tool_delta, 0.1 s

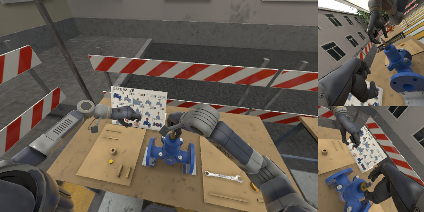R 68 463 307, 1 100 0, -34 0 94, 35, tips 15 22 124, 23 72 125, 7 72 125, -10 41 66, -21 39 60. L -124 516 390, 44 89 9, -87 45 -18, 13, tips 18 -27 107, 17 -67 107, 6 -43 74, -10 -40 66, -22 -39 59. Base. Camera 1514, 0 70 71, 100 0 0

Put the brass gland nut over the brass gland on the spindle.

R500500484500501493499t500500500i500500500m500500500r500500500l500500500 L500500501500500500501t500500500i500500500m500500500r500500500l500500500 B500500500
